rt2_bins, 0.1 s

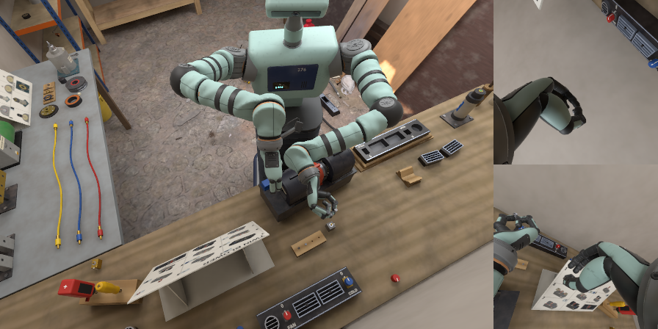R 581 -87 373, -1 0 -100, 100 0 -1, 17, tips 13 24 104, 20 54 105, 5 54 105. L 641 86 299, 52 83 -21, -86 50 -13, 0, tips 15 -31 90, 16 -43 92, 6 -36 56. Base. Camera 914 -108 992, -54 -8 -84, -2 100 -8

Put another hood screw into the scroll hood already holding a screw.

0 135 145 131 128 128 132 202 128 128 128 128 128 128 128 128 128 128 123 131 140 127 121 253 128 128 128 128 128 128 128 128 128 128 128 128
